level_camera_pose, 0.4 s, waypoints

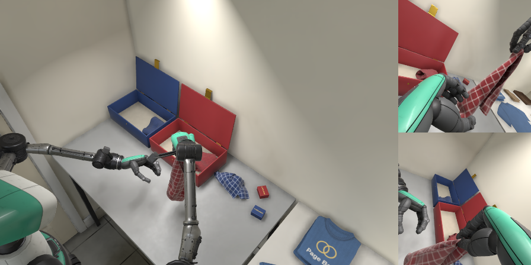R -81 844 695, -4 98 20, -22 -20 96, 0, tips 14 41 125, 22 49 125, 4 48 126, -13 47 122, -27 49 109. L -194 1003 716, 69 30 -65, -70 7 -71, 36, tips 15 -21 124, 21 -72 126, 4 -72 126, -12 -73 122, -28 -75 109. Base. Camera 1205, -1 73 69, 100 1 0
R480711424496598520478480596000t500500500i500500500m500500500r500500500l500500500 L452751429569530435430507429036t500500500i500500500m500500500r500500500l500500500 B500500500

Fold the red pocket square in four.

R480711424495598519475480595000t504523491i497488496m501493496r500501500 L452750429570527434431502428036t500499500
